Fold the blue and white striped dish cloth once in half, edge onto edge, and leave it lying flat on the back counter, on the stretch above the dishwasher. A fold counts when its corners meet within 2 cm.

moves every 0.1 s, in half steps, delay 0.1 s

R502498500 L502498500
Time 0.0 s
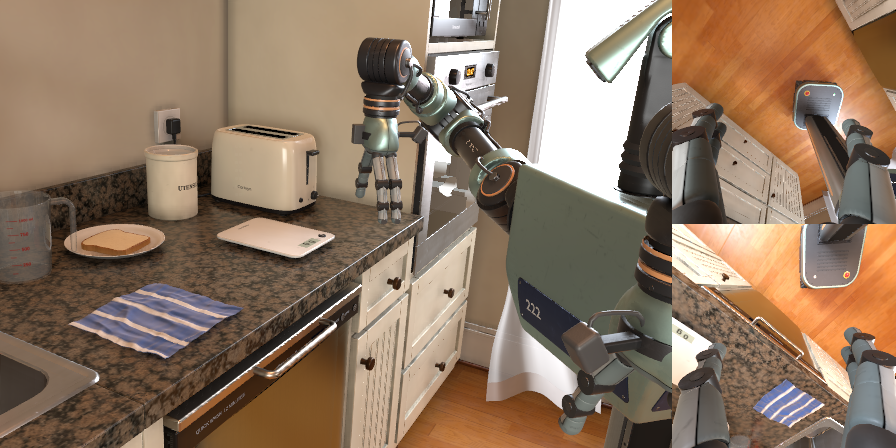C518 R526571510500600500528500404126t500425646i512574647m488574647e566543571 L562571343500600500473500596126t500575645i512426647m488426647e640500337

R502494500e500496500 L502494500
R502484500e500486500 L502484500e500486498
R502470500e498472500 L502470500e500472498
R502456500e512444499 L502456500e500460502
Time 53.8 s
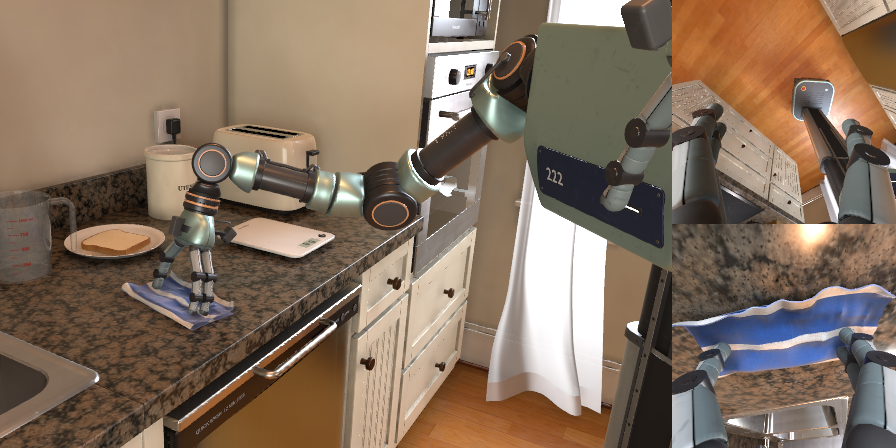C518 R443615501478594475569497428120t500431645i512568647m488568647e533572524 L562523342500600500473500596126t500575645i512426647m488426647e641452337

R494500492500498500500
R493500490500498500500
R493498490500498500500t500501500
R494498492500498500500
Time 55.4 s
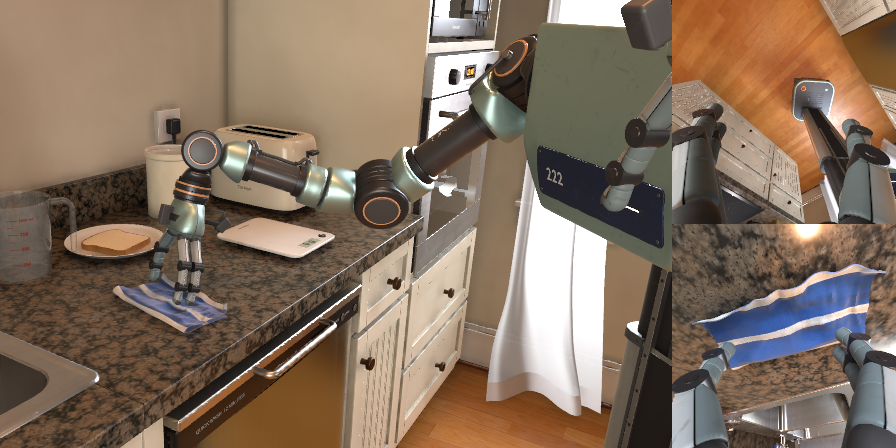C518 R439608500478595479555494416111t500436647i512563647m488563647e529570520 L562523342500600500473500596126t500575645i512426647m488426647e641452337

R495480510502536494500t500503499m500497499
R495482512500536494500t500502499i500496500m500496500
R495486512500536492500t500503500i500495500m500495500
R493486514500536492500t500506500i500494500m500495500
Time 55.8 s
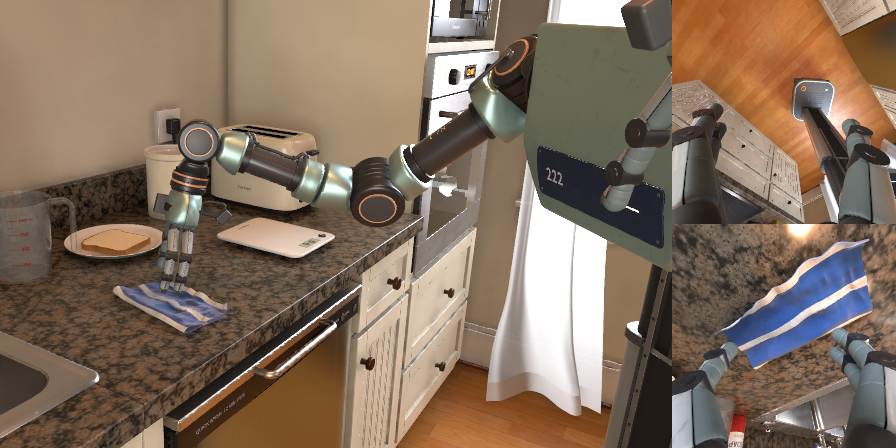C518 R438604502478597486530493405101t500440646i512558647m488558647e527568519 L562523342500600500473500596126t500575645i512426647m488426647e641452337

R493488514502536494500t500503500i500495500m500495500
R493490514502536494500t500506500i500495500m500495500
R495492514500536494500i500495500m500495500
R493494516500536494500t500506500i500495500m500495500
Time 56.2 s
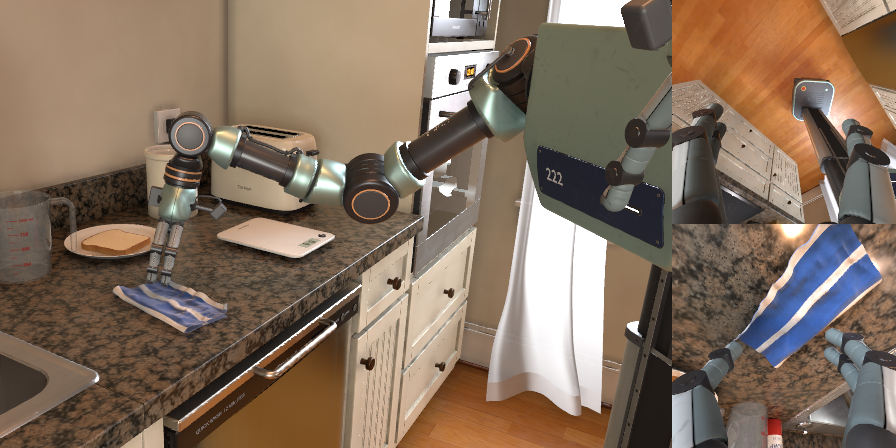C518 R436603505481598492503493400089t500446646i512552646m488552647e524566517 L562523342500600500473500596126t500575645i512426647m488426647e641452337

R493496516502536494500t500502500i500495500m500495500
R493498516502536492500t500505500i500495500m500495500
R493502514500536492500t500503500i500495500m500495500
R493504514500534494500t500506500i500495500m500495500
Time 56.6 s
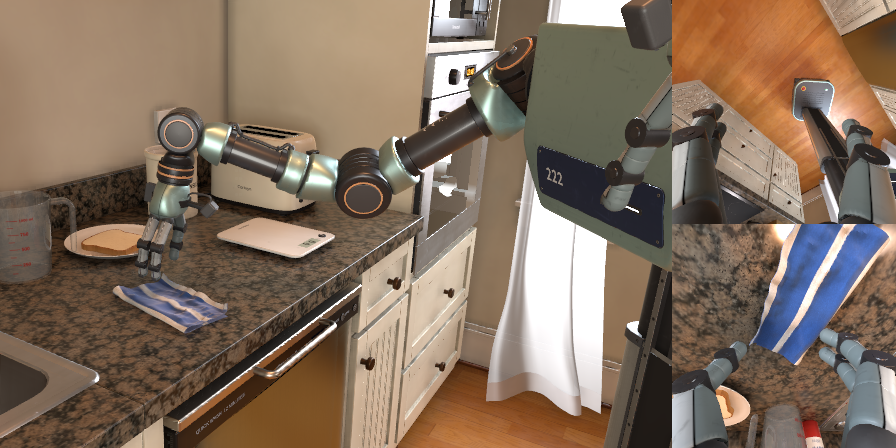C518 R434603509485599498476494403078t500451646i512546646m488547647e520563514 L562523342500600500473500596126t500575645i512426647m488426647e641452337

R493506516502536494500t500503500i500495500m500495500
R493506514502536494500t500506500i500495500m500495500
R495508514502536494500t500508500i500495500m500495500
R495510512500536494500t500506500i500495500m500495500
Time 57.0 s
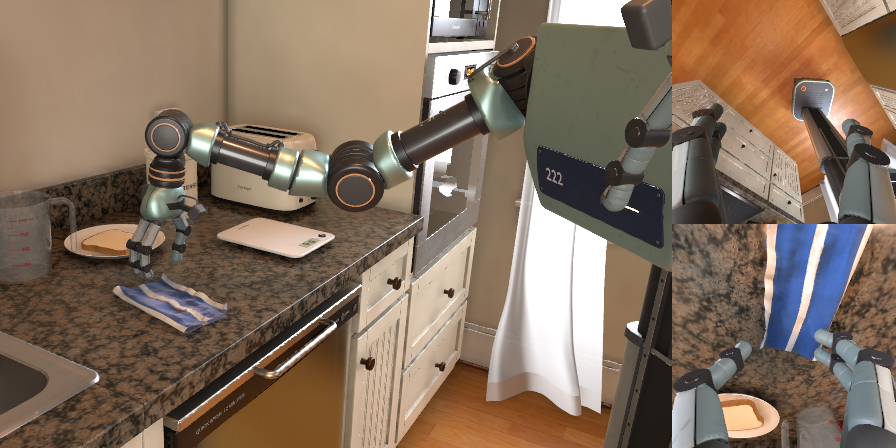C518 R432605512490599503450498413066t500457646i512540646m488541647e517559512 L562523342500600500473500596126t500575645i512426647m488426647e641452337

R495514510500536494500t500504500i500495500m500495500
R495516510502532494500t500505500i500495500m500495500
R498518508502520496500t500505500i500496500m500495500
R498520508500508500500t500501500i500499500m500499500
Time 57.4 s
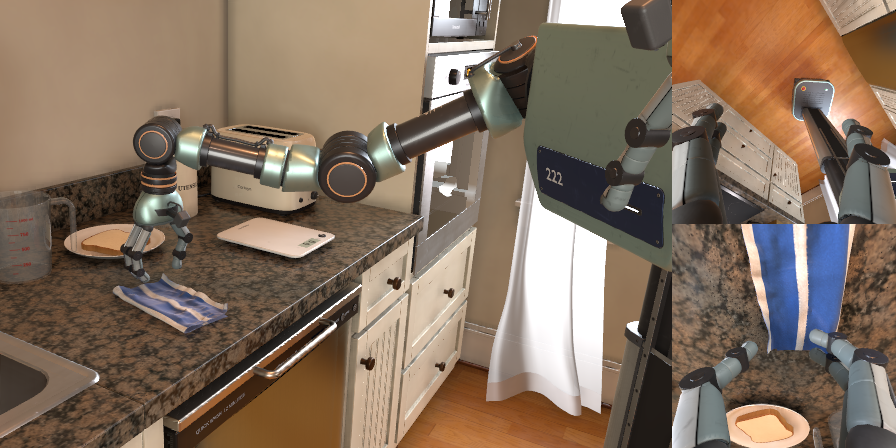C518 R431609514495600505432501426054t500463646i512535646m488535647e513555509 L562523342500600500473500596126t500575645i512426647m488426647e641452337

R500522506500502500500t500504499i500496500m500497500
R502522506t500501500i500499500m500499500
R502516502t500504500i500497500m500497500
R502510500t500501500i500501500m500499500
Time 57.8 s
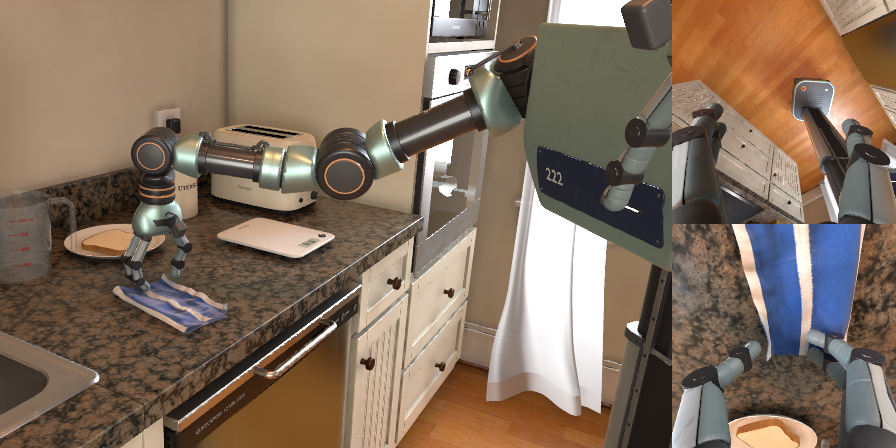C518 R431614515496600505432501427050t500466645i512533647m488533647e513554509 L562523343500600500473500596126t500575645i512426647m488426647e641452337

hold
Rt500499500i500501500
R502498500
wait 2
R500498498500500498500
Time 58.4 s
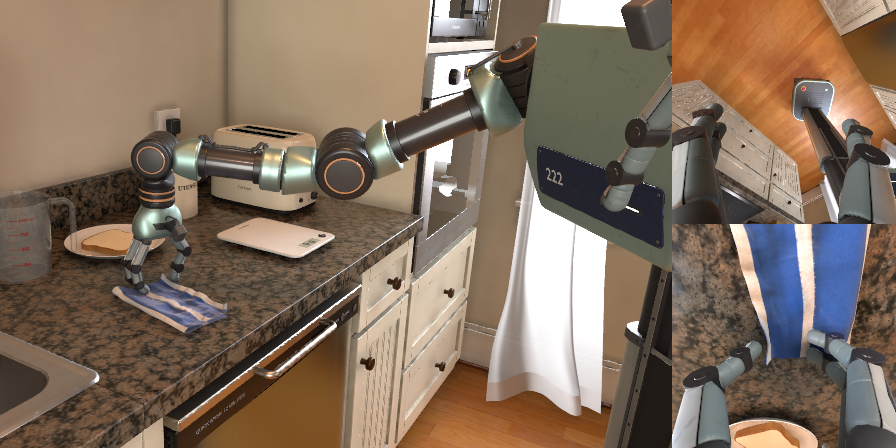C518 R431614515496600505432501427050t500466645i512533647m488533647e513554508 L562523342500600500473500596126t500575645i512426647m488426647e641452337

R500500498498500496500t500504500i500497500m500497500
R498500496t500503500
R498498496i500498500m500498500
R500498496t500506499i500495499m500495499
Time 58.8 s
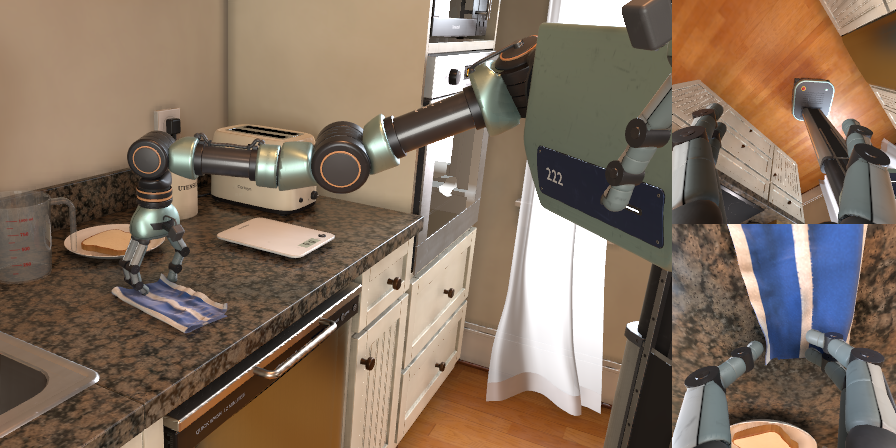C518 R430614514497600504432502427045t500469645i512530646m488530647e511550507 L562523342500600500473500596126t500575645i512426647m488426647e641452337

R500498496t500505500i500495500m500495500
R498498496t500505500
Rt500504501i500496501m500496501
R500498498t500504500i500496500m500495500
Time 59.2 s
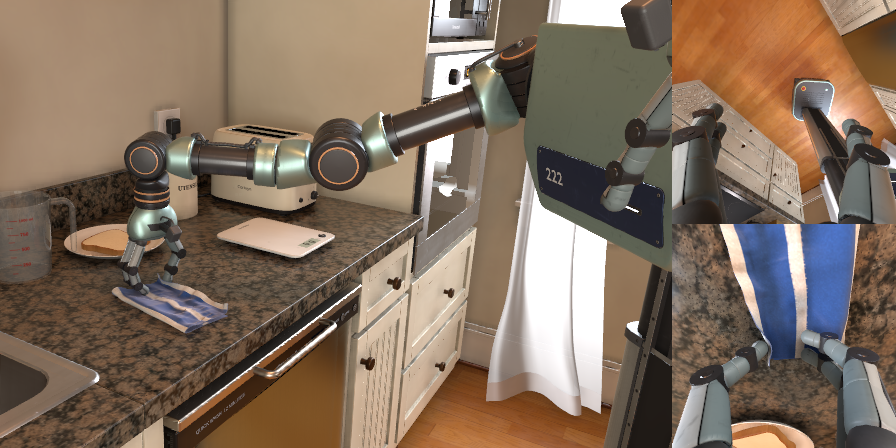C518 R429614513497600505432502427034t500474645i512526646m488526647e510549506 L562523342500600500473500596126t500575645i512426647m488426647e641452337

R500498496502500500500t500505500i500496500m500495500
R500498496i500495500m500495500
R498498496t500501500i500499500m500499500
Rt500504499i500497500m500497499
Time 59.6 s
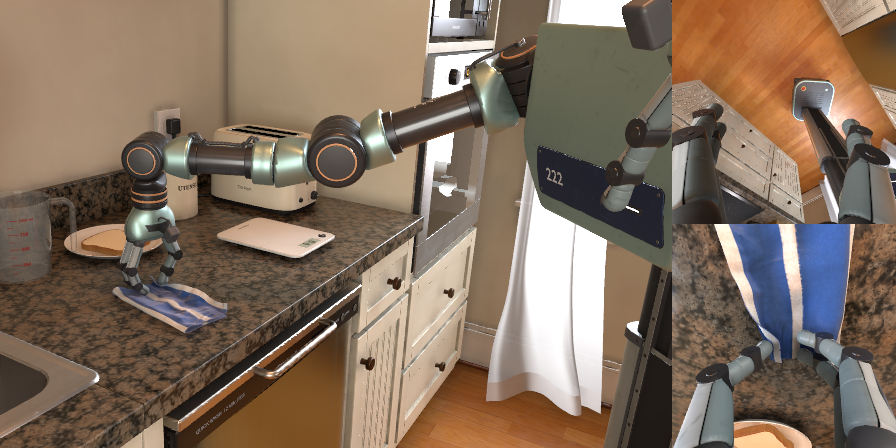C518 R428614512498600505432502427024t500479645i512521646m488520647e509547505 L562523342500600500473500596126t500575645i512426647m488426647e641452337

Rt500508498i500495499m500494499
Rt500509497i500494498m500493498
hold
Rt500502500i500498500m500498500
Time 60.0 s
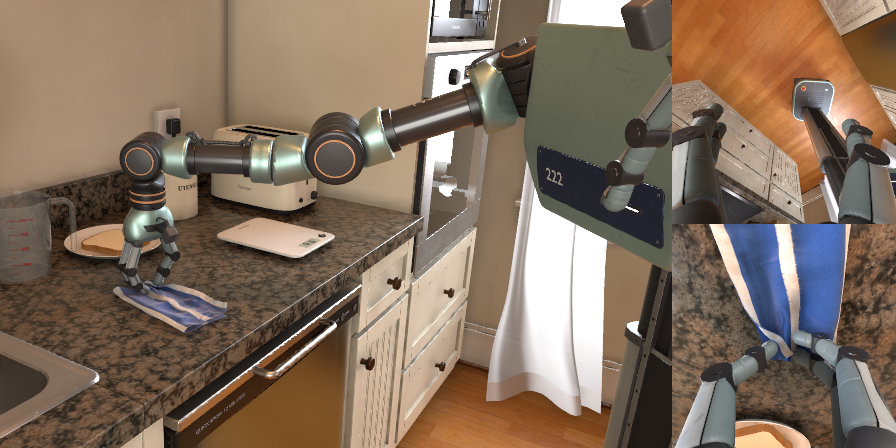C518 R428614512497600505432502427011t500487643i512516645m488515645e509547505 L562523342500600500473500596126t500575645i512426647m488426647e641452337

Rt500499501i500500501m500500501
Rt500498502i500501501m500501501
hold
hold
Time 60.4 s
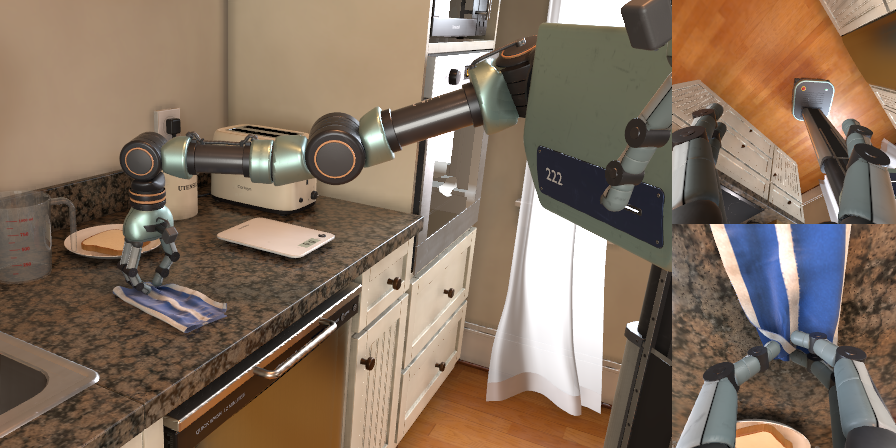C518 R428614512497600505432502427012t500486644i512516646m488514646e509547505 L562523342500600500473500596126t500575645i512426647m488426647e641452337

hold
Rt500499501
R504498500498500502500i500501501
R504500502492500506500t500499500
R506504504486500509500
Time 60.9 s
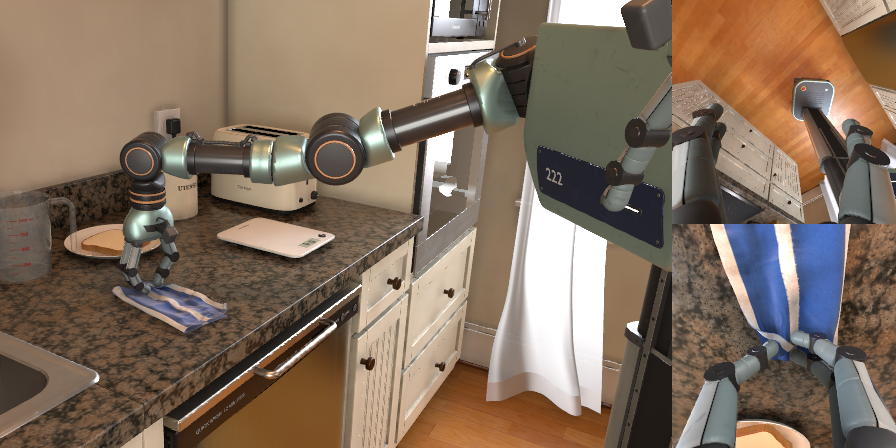C518 R428615512497600504432501427013t500485646i512516646m488514646e510549506 L562523342500600500473500596126t500575645i512426647m488426647e641452337

R506504504485500511500
R504504502488500507500
R500504498494500500500t500497501i500501500m500503501
R496504494500500496500t500492501i500505500m500507501
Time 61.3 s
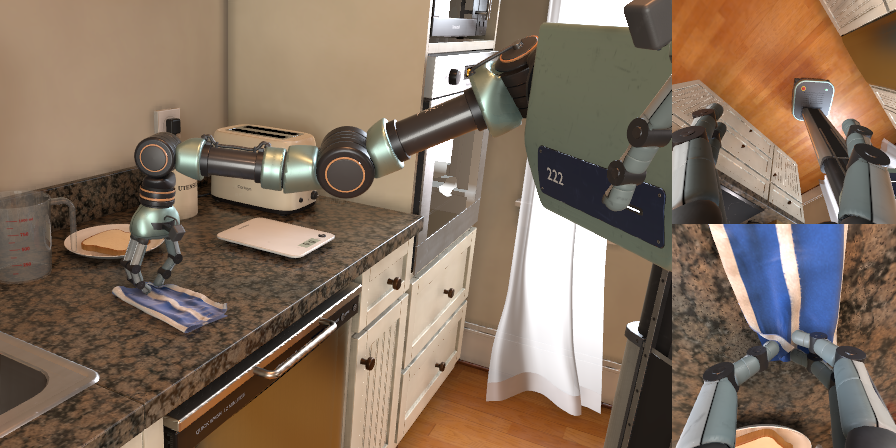C518 R428615513491599495432490427012t500486644i512517647m488514646e513553510 L562523343500600500473500596126t500575645i512426647m488426647e641452337

R496504492t500490501i500506500m500508500
R498504494502500498500t500491501m500506500
R500504496502500498500t500490501i500505500m500505500
R500502496502500498500t500489501i500505500m500506500
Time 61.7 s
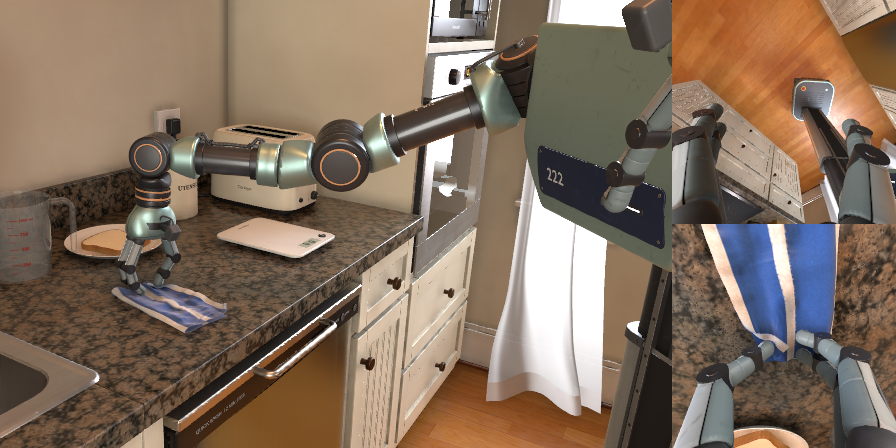C518 R427615511493600497432492427026t500479644i512522647m488522646e510550507 L562523342500600500473500596126t500575645i512426647m488426647e641452337

R500502496502500498500t500489501
R498502496t500491501
R500502498500500498500m500501500
Rt500494501
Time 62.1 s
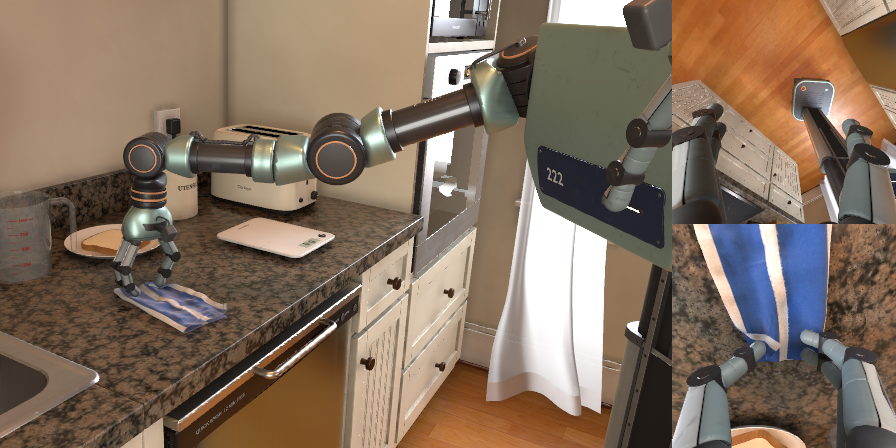C518 R426614510494600498432494427040t500469645i512526647m488527646e508546506 L562523342500600500473500596126t500575645i512426647m488426647e641452337

Rt500502500i500497499m500497499
Rt500508499i500494499m500495499
R504502504500500502500t500510499i500493499m500494499
R504496504500500506500t500508498m500495499
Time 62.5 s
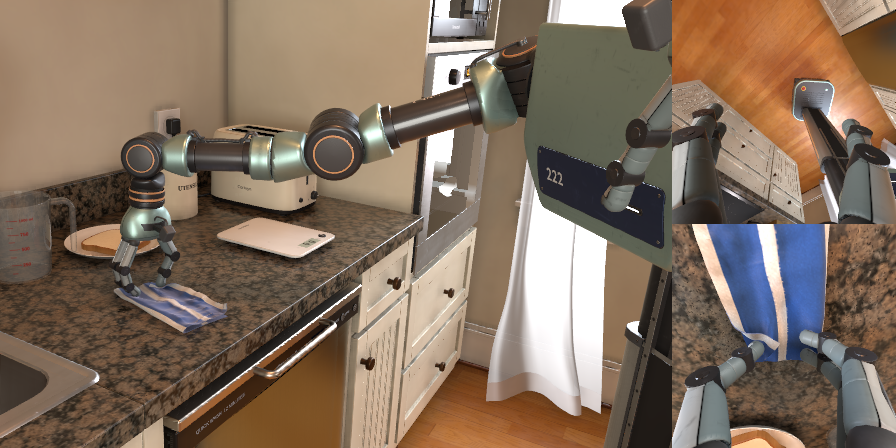C518 R426615510494600498432495427034t500473645i512523646m488524646e509546506 L562523342500600500473500596126t500575645i512426647m488426647e641452337

R506490508499500510500t500506499i500495499m500495499
R505488518499502514500t500497501i500505501m500503501
R505490522499502516500t500497502i500504501m500503502
R503498522503500512500i500504501
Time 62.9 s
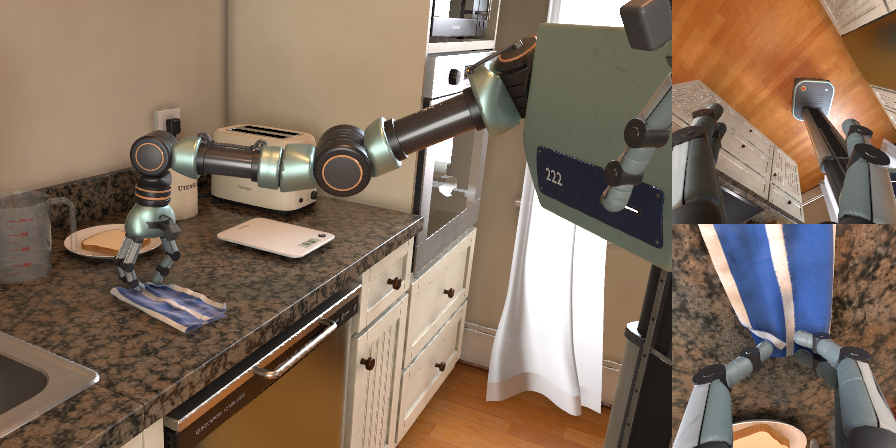C518 R426613513486599498432489428027t500477644i512521646m488522646e515556511 L562523342500600500473500596126t500575645i512426647m488426647e641452337

R499504516506500504500
R498506508508500500500
R500506500
R502506496
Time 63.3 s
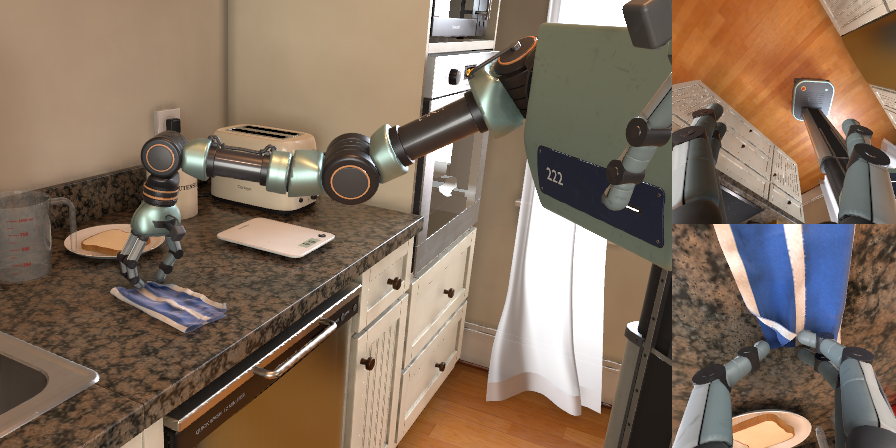C518 R426614516483599502432490427031t500475645i512523646m488523647e515557511 L562523343500600500473500596126t500575645i512426647m488426647e641452337

R502506498
R502506498500500498500
hold
R502506498
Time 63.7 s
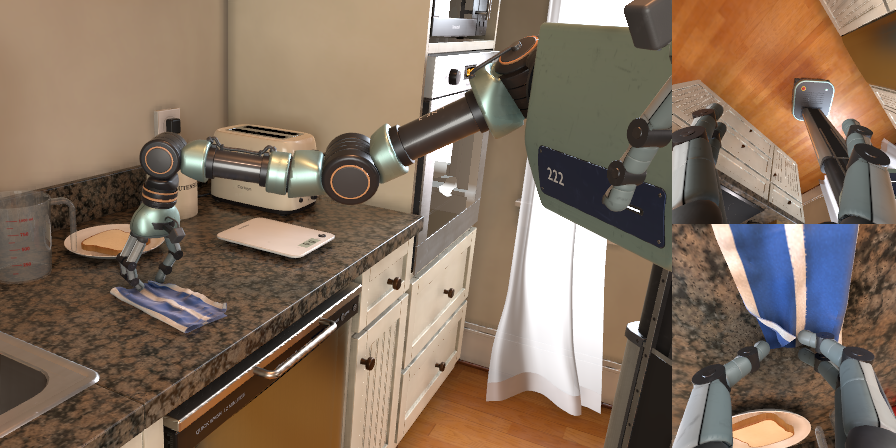C518 R426614516484599503432491427031t500475645i512523646m488523647e515556510 L562523342500600500473500596126t500575645i512426647m488426647e641452337

Rt500500501
R502504498502500498500t500501500i500499500m500498499
R500502498506500492500t500504499i500497499m500496499
R498498496509500490500t500506498i500495499m500494498
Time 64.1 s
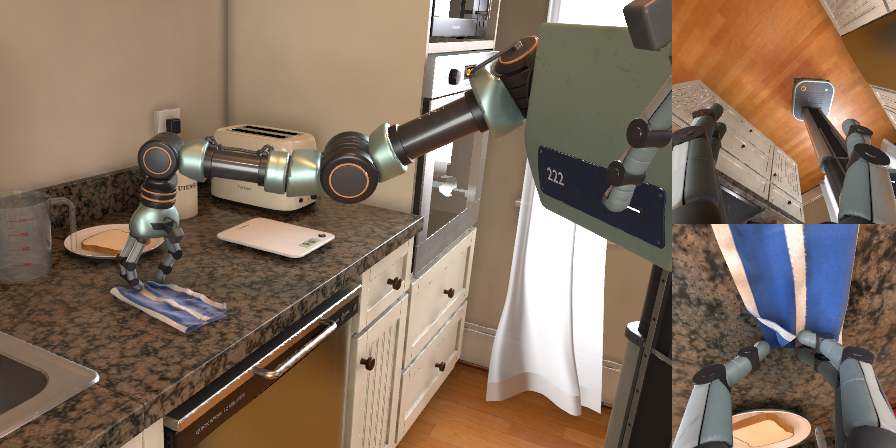C518 R426614516485599505432493427030t500476645i512523646m488523646e513554509 L562523342500600500473500596126t500575645i512426647m488426647e641452337

R498496494t500508498i500494499m500494499
R500498494i500495499m500495499
R502498498498500502500t500498502i500501501m500502501
R504498502496500506500
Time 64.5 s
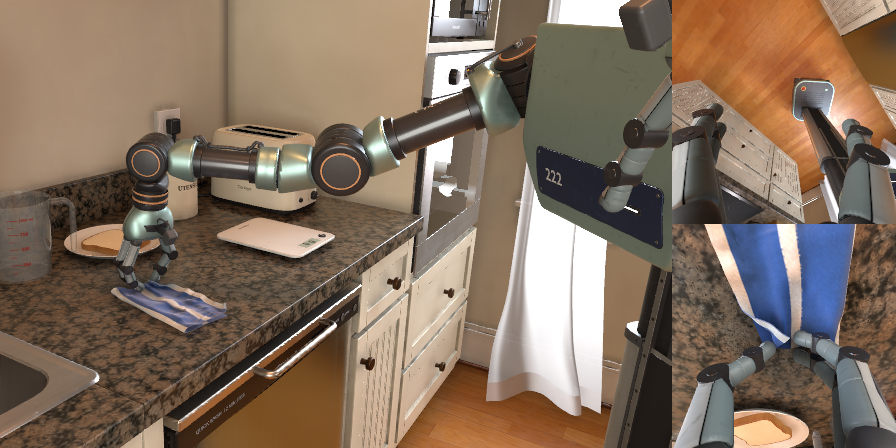C518 R425615514489599508432498427016t500483643i512517645m488516645e511552507 L562523342500600500473500596126t500575645i512426647m488426647e641452337

R504500504494500508500
R502502500494500508500t500497501i500503501m500503501
R500502498496500502500t500496500i500503500
R498502496500500498500t500494500i500504500m500504500
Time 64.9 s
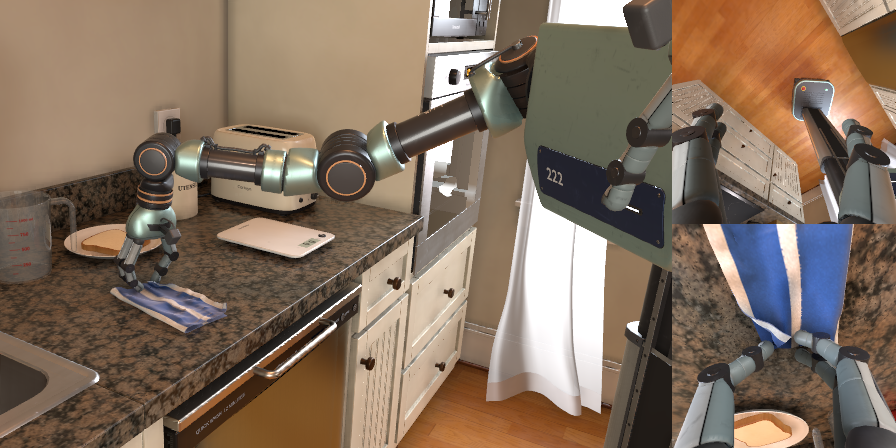C518 R425614515484599504432492427024t500479645i512520647m488520647e514555509 L562523343500600500473500596126t500575645i512426647m488426647e641452337

R498502494t500494500
R498500494t500492501i500504500m500504500
R498500496502500498500
R498500496t500492501i500504500m500504500
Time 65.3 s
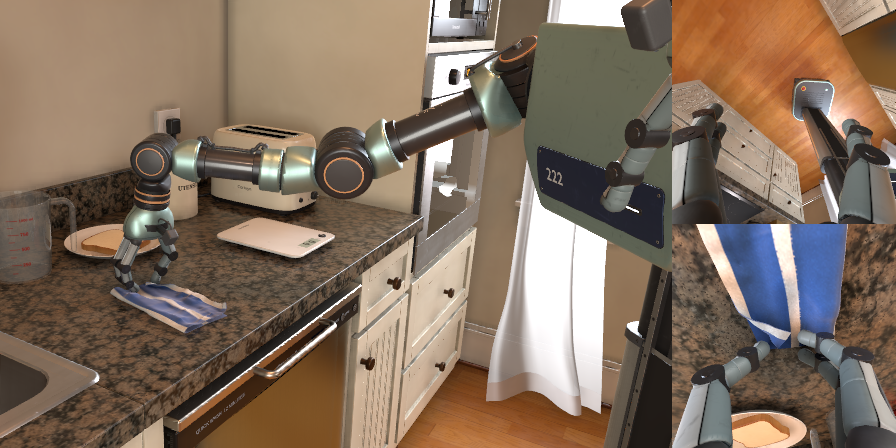C518 R424614514485599505432493427033t500474645i512524646m488524647e512553507 L562523342500600500473500596126t500575645i512426647m488426647e641452337

R498500496
R500500498
hold
Rt500496500
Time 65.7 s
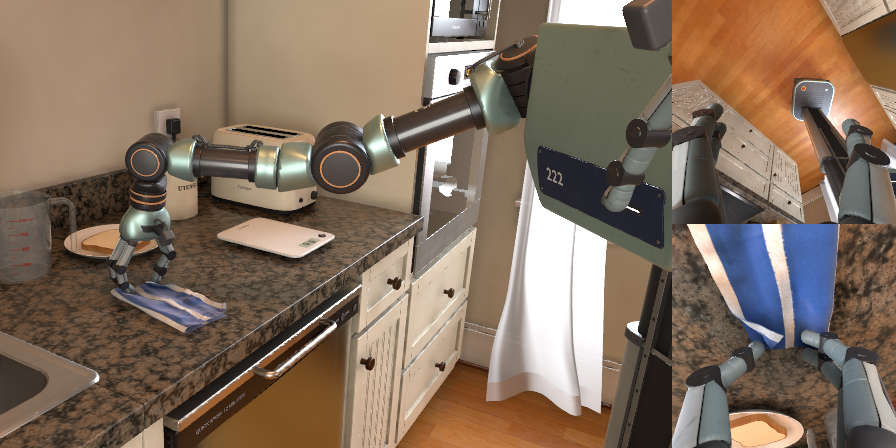C518 R423614513486599506432494427042t500469645i512527646m488528647e511551506 L562523342500600500473500596126t500575645i512426647m488426647e641452337

Rt500503500i500497500m500497500
Rt500508499i500495499m500494499
R502500500t500510498i500494498m500493498
R502500500500500500500i500495499m500495499
Rt500503500
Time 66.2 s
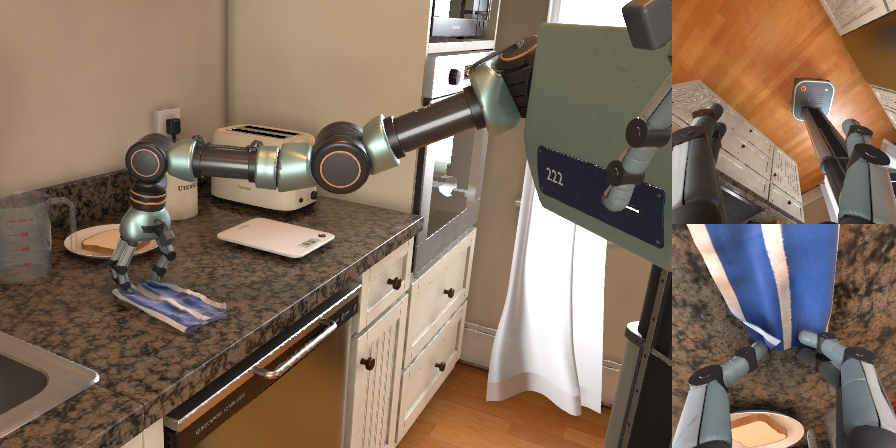C518 R423615513486599506432495427029t500476644i512522645m488522645e511551506 L562523343500600500473500596126t500575645i512426647m488426647e641452337

Rt500500501i500499501
Rm500500501
R502498500t500499501
hold
R504498502494500506500
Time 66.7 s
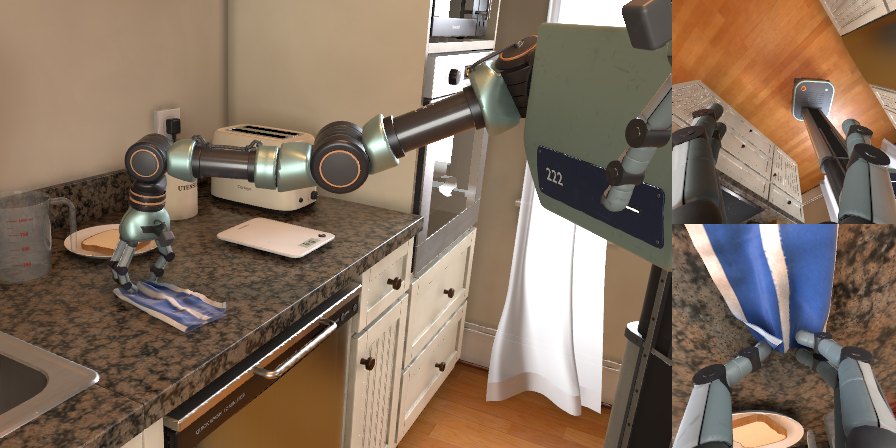C518 R423615513486599506432495427027t500477645i512521646m488521646e511551506 L562523342500600500473500596126t500575645i512426647m488426647e641452337

R506498504487498511500
R510498509489498511500t500498501i500504501m500504501
R511500511494498506500t500493501i500507501m500507501
R513500511t500491501m500506500
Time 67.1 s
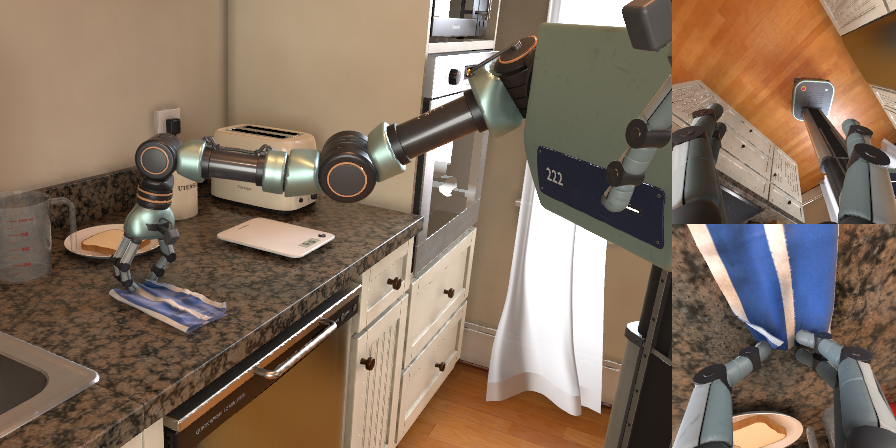C518 R424614513480598499433486427028t500477645i512523647m488523647e516557511 L562523342500600500473500596126t500575645i512426647m488426647e641452337

R512500509t500491501i500504500
R508496506500500496500t500493501
R506486506502500492500t500492501i500502500m500503500
R508480500503494486500t500493500i500503500m500503500
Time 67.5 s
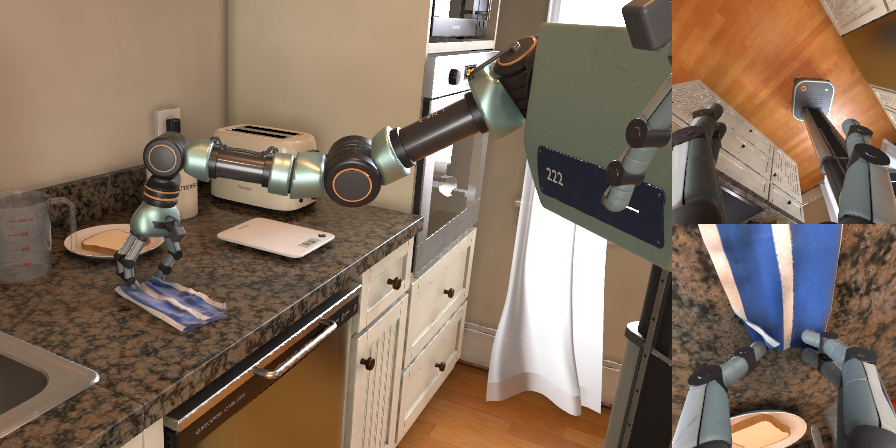C518 R425614515482598499433487427042t500469646i512528647m488527647e515557512 L562523342500600500473500596126t500575645i512426647m488426647e641452337

R512478493505488480500t500498500i500503500m500504500
R517484487505490480500i500504500m500504500
R519490483503494482500t500500499i500505500m500504500
R519502487503500486500t500498500i500505500m500505500
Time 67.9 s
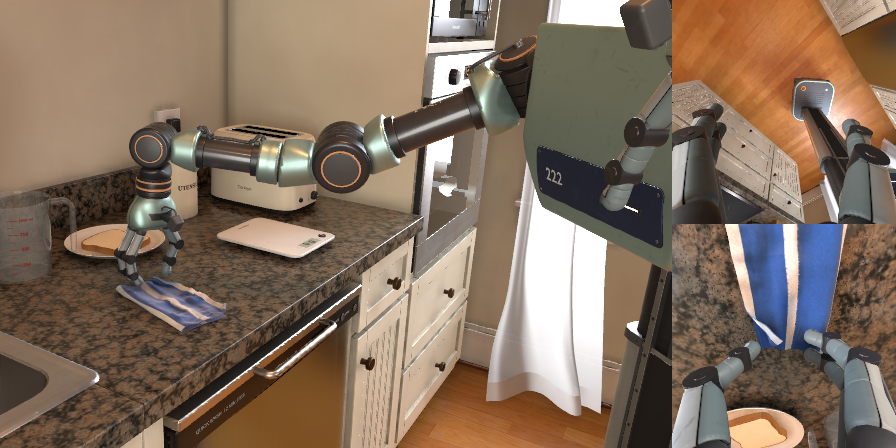C518 R428610513495600501437498422049t500465646i512531647m488532647e510549508 L562523342500600500473500596126t500575645i512426647m488426647e641452337

R514508491505500488500t500499500i500503500m500503500
R514512499505500490500t500497500i500504500m500504500
R512510505
R510508509
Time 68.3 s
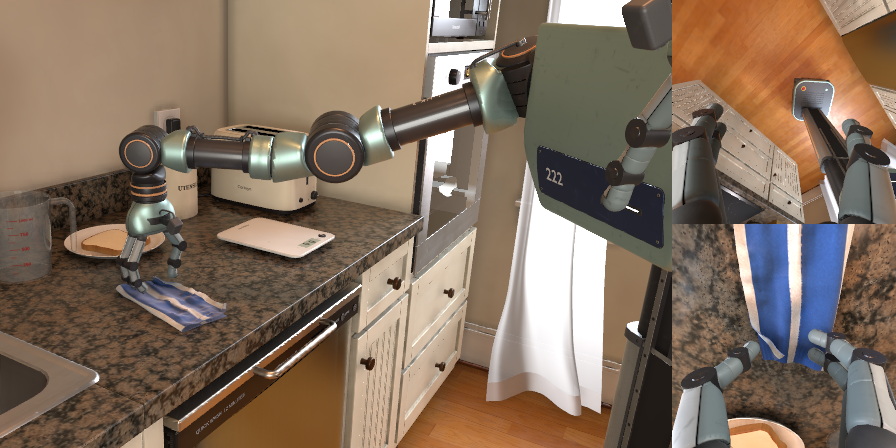C518 R431612512503600504437505422056t500463645i512536647m488536647e509546505 L562523342500600500473500596126t500575645i512426647m488426647e641452337

R509504510
R513500513
R517498517
R517498519
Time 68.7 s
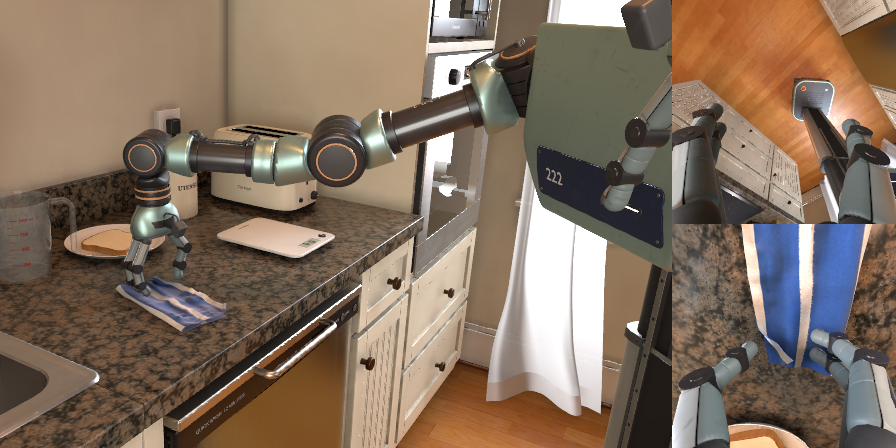C518 R433614514503600504437505422059t500462645i512537647m488537646e511551508 L562523342500600500473500596126t500575645i512426647m488426647e641452337

R517498519
R519498519
R519498519
R519498517
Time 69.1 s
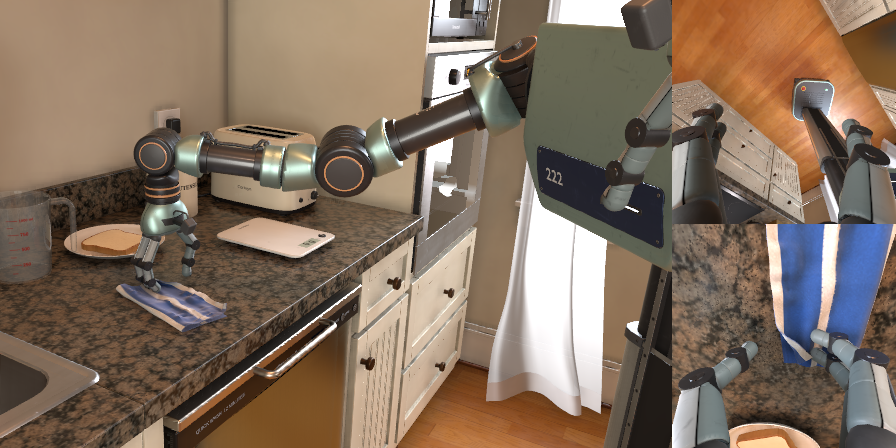C518 R436614518503600504437505422059t500462645i512537647m488537646e514555512 L562523342500600500473500596126t500575645i512426647m488426647e641452337

R517496519
R517498519
R517498519
R517498517
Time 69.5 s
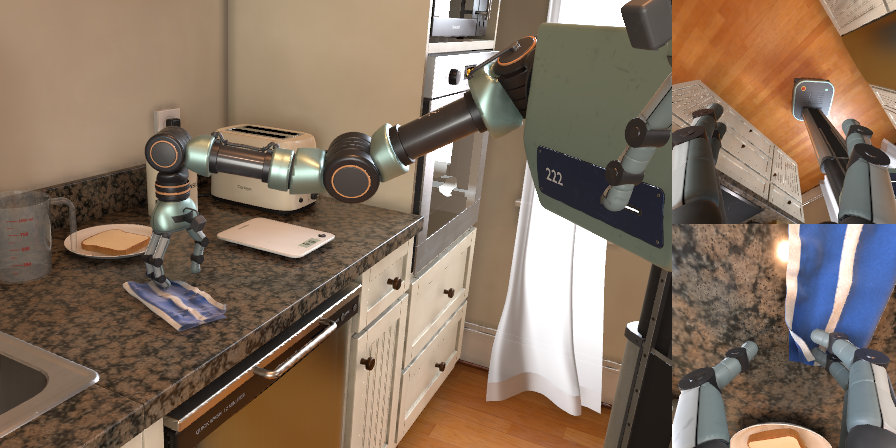C518 R439614522503600504437505422059t500462645i512537647m488537646e518558516 L562523343500600500473500596126t500575645i512426647m488426647e641452337

R517496517
R515498515
R509498510
R506498506
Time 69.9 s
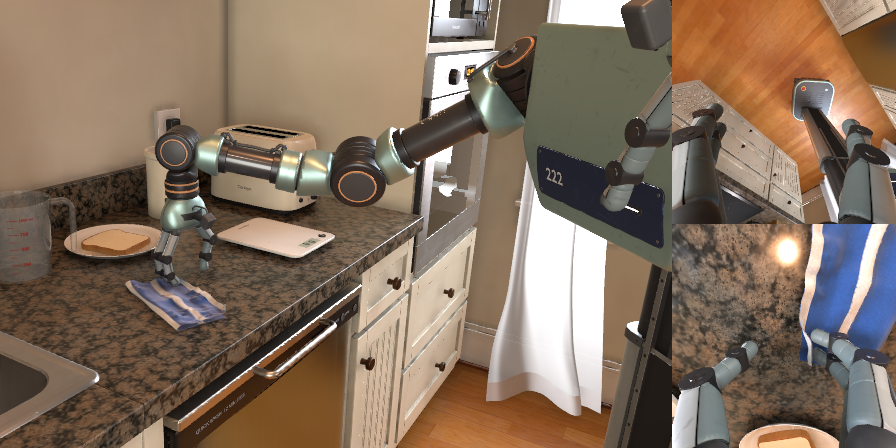C518 R442614526503600504437505422059t500462645i512537647m488537646e520560519 L562523343500600500473500596126t500575645i512426647m488426647e641452337

hold
hold
R502496500500500498500
R504492500498500498500
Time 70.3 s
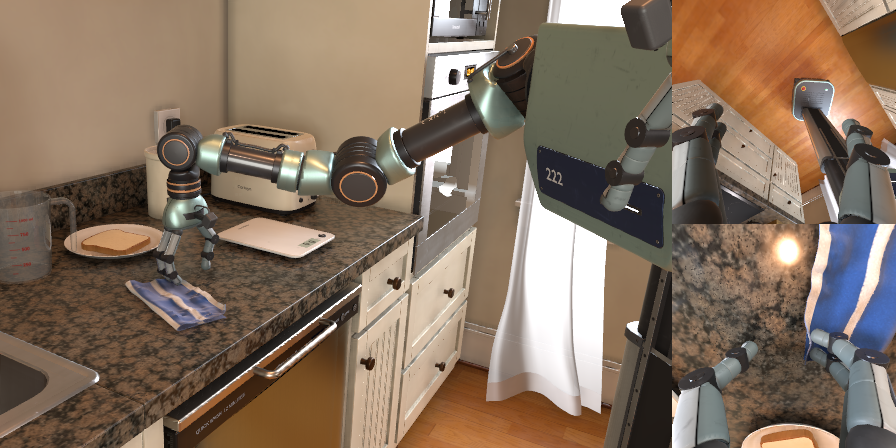C518 R442614526503600504437505422059t500462645i512537647m488537646e520559519 L562523343500600500473500596126t500575645i512426647m488426647e641452337

R506488502
R508486506
R511488511
R513494515
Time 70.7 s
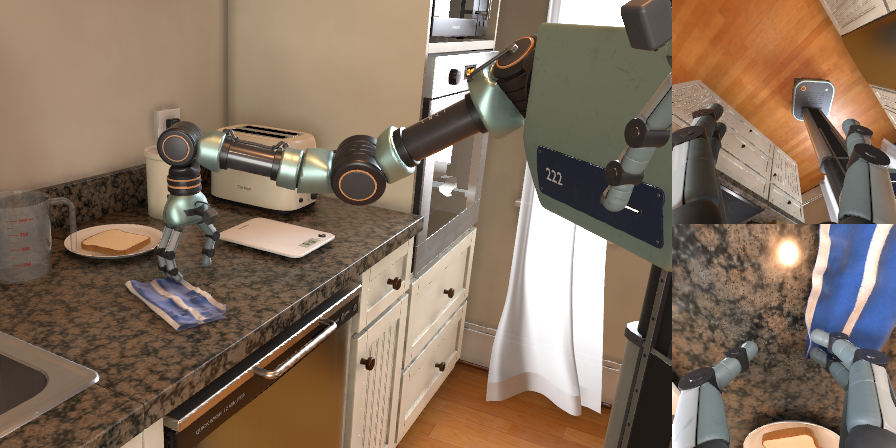C518 R443611527504600503437505422059t500462645i512537647m488537646e520560521 L562523343500600500473500596126t500575645i512426647m488426647e641452337

R513500515
R513504513
R511508511
R507510510
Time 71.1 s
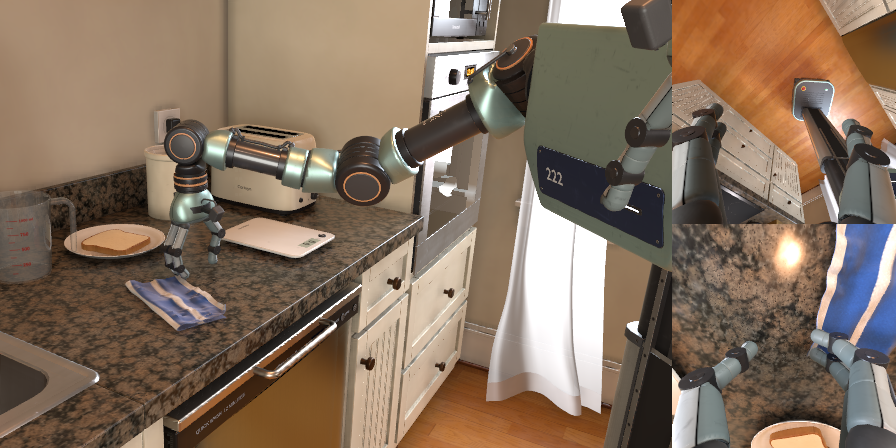C518 R446612530504600503437505422059t500462645i512537647m488537646e523561524 L562523343500600500473500596126t500575645i512426647m488426647e641452337

R508510506
R506506502
hold
hold
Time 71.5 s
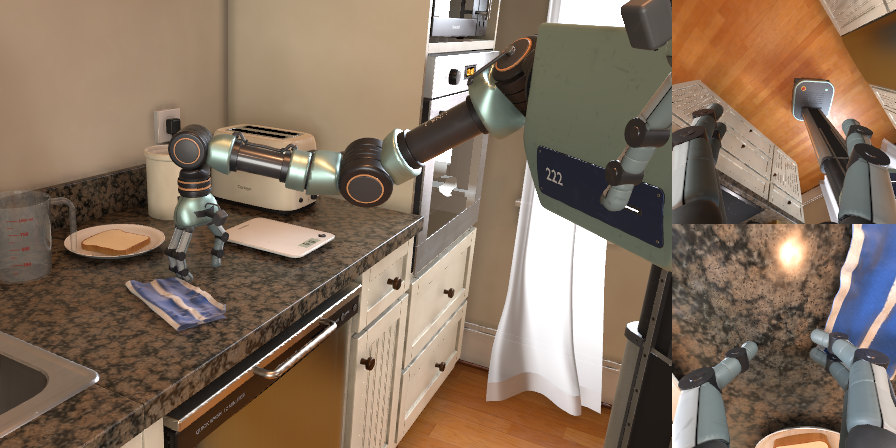C518 R446614531504600503437505422059t500462645i512537647m488537646e523561524 L562523343500600500473500596126t500575645i512426647m488426647e641452337

hold
R498496500498500496500
R496496498496500492500
R496498498496500494500
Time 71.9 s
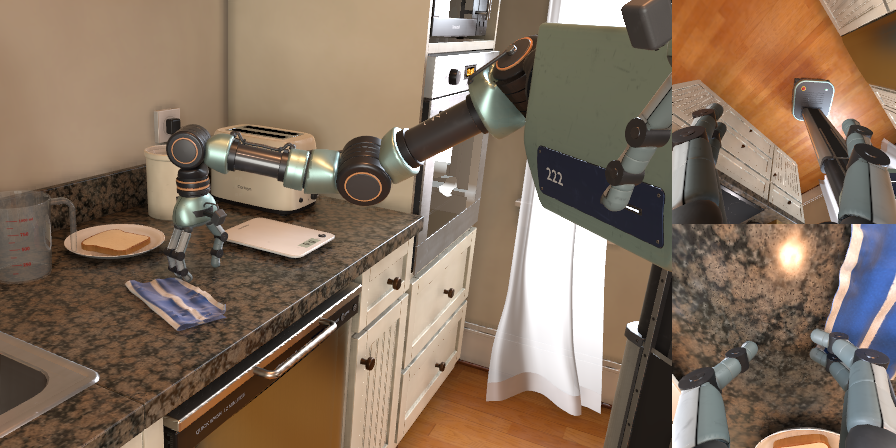C518 R446614531507600502437506422059t500462645i512537647m488537646e521559523 L562523343500600500473500596126t500575645i512426647m488426647e641452337

R498502498496500496500
R498500498498500498500
R498500496
R496500496m500502501
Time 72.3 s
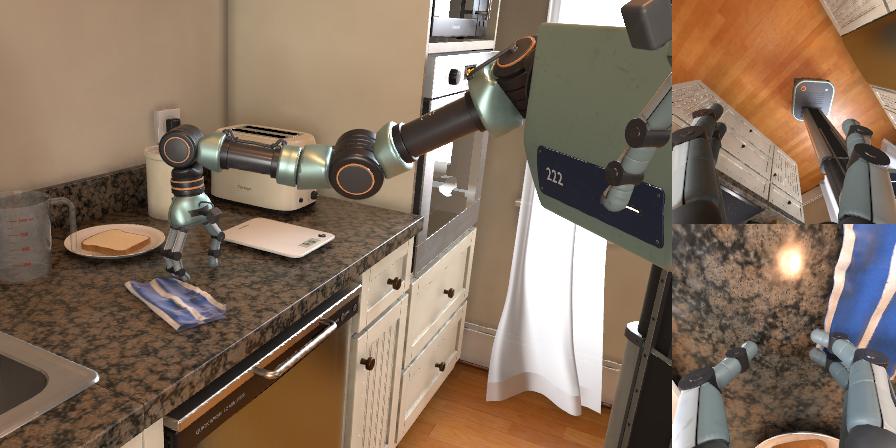C518 R445614531509600500437506422058t500462645i512537647m488536646e519557521 L562523343500600500473500596126t500575645i512426647m488426647e641452337

R494500494
R494500496
R496500496
R498496498m500503500
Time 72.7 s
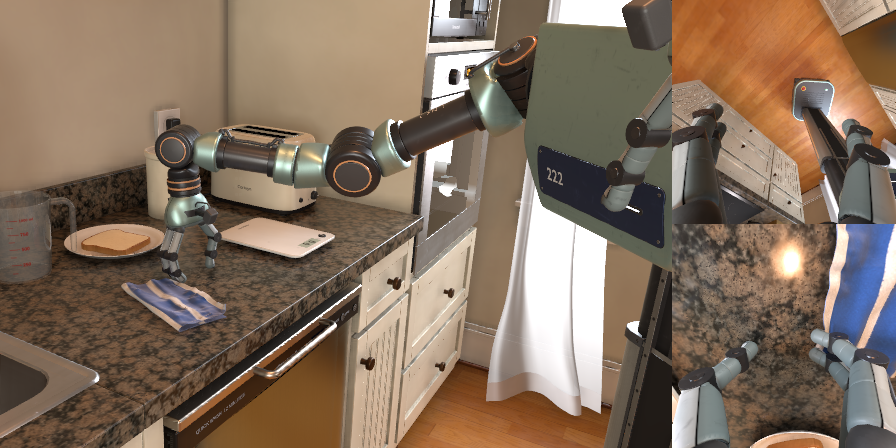C518 R443614529509600500437506422058t500462645i512537647m488537647e517556520 L562523342500600500473500596126t500575645i512426647m488426647e641452337

R502492500
R506482502500500504500
R512472503501500510500m500499500
R518466501501500512500m500499500
